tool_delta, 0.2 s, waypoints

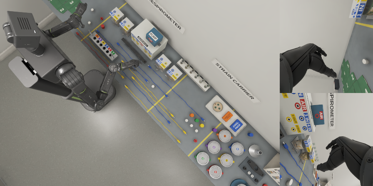R -14 1219 378, 74 62 -26, 60 -44 67, 39, tips 13 4 105, 13 74 105, 5 37 63, -8 34 56, -18 33 51. L -472 1219 893, -24 60 76, -72 42 -55, 40, tips 13 -2 106, 13 -74 105, 5 -36 63, -8 -34 56, -18 -33 50. Base. Camera 1428, 0 99 14, 100 0 0

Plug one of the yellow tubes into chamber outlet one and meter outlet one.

R527441526493505494484t500512500i500488500m500499500r500500500l500500500 L515545535501503508493t500497498i500511500m500500500r500500500l500500500
